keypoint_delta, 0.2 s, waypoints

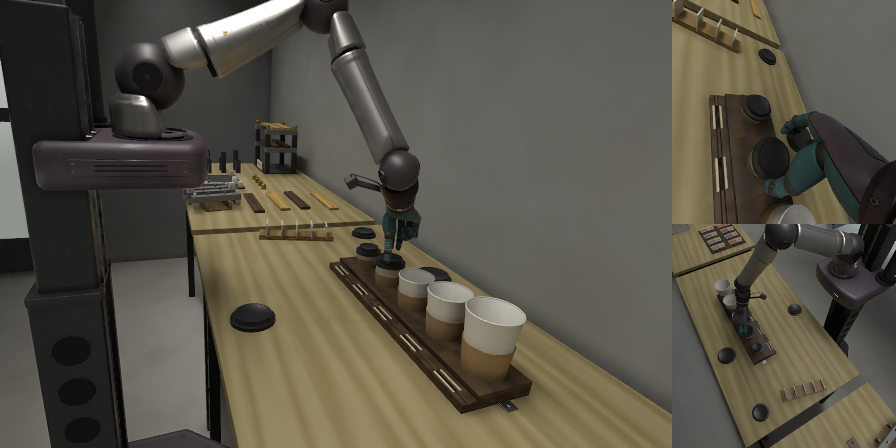R 156 339 890, 1 100 -1, 32 0 95, 76, tips 15 2 124, 24 92 126, 7 92 125, -10 40 66, -21 39 60. Base. Camera 448, 2 30 95, 100 -7 0

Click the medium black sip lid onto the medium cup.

R499486519498499496500499504t500500500i500501500m500501500r500500499l500500500 B500500500
